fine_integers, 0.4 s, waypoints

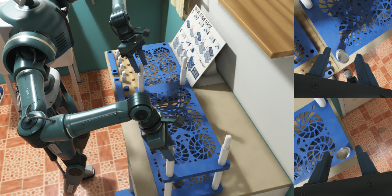R 503 -550 329, 42 -4 -90, -12 -99 -1, 48. L 440 -116 326, 34 -25 -91, -59 -81 0, 48. Base. Camera 390 -1112 1086, 5 73 -69, 100 -8 -1
50268,-55036,32885,30486,-1828,6839,4754,43997,-11563,32570,27997,-9180,6135,4755,0,0,0

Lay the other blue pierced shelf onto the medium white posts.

50216,-49935,38451,30582,-1615,7042,8754,43445,-7579,37133,28087,-8675,6101,8755,-23,9,1
